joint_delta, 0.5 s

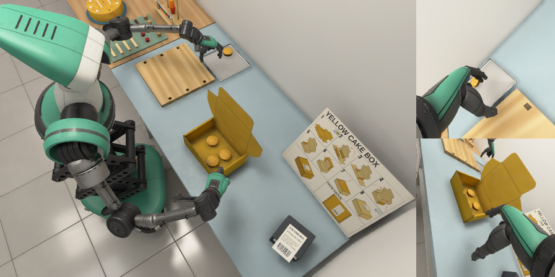R joints 28 40 14 100 80 -99 -61, 491 -340 910, 18 8 -98, 34 93 14, 96, tips 15 -12 123, 23 104 125, 6 106 125, -10 40 66, -21 39 60. L joints 42 59 -29 105 43 -72 40, 575 345 872, 3 0 -100, -98 -20 -3, 77, tips 15 -1 124, 23 -93 126, 7 -92 125, -10 -40 66, -22 -39 59. Torso joints 209. Base. Camera 412 -706 1965, 7 48 -88, 99 -15 -1

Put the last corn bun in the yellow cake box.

Rt500500500i500502500m500500500r500500501l500500500 L694334458070422563385501t500500500i500500500m500500500r500500500l500500500 B500500500
